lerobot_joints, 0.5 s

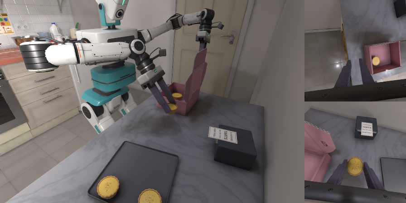R joints 104 47 -98 113 -110 69 60, 558 -161 917, 56 11 -82, 20 -98 0, 54. L joints 124 53 -112 87 -61 85 -144, 510 277 986, 10 -25 -96, 7 -96 26, 27. Torso joints 260. Base. Camera 811 -626 1242, -52 70 -50, 81 59 -1
{"right_j1.pos": 104.0, "right_j2.pos": 46.8, "right_j3.pos": -98.4, "right_j4.pos": 113.2, "right_j5.pos": -110.4, "right_j6.pos": 68.8, "right_j7.pos": 60.4, "right_grip.pos": 42, "left_j1.pos": 124.0, "left_j2.pos": 53.5, "left_j3.pos": -111.7, "left_j4.pos": 87.0, "left_j5.pos": -61.3, "left_j6.pos": 84.6, "left_j7.pos": -144.3, "left_grip.pos": 21, "t1.pos": 259.9, "forward.pos": 0.0, "left.pos": 0.0, "turn_left.pos": 0.0}

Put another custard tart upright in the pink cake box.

{"right_j1.pos": 105.7, "right_j2.pos": 24.4, "right_j3.pos": -96.4, "right_j4.pos": 116.1, "right_j5.pos": -112.0, "right_j6.pos": 82.0, "right_j7.pos": 89.2, "right_grip.pos": 41, "left_j1.pos": 123.9, "left_j2.pos": 53.6, "left_j3.pos": -111.7, "left_j4.pos": 87.1, "left_j5.pos": -61.4, "left_j6.pos": 84.5, "left_j7.pos": -144.3, "left_grip.pos": 21, "t1.pos": 260.5, "forward.pos": 0.0, "left.pos": 0.0, "turn_left.pos": 0.0}
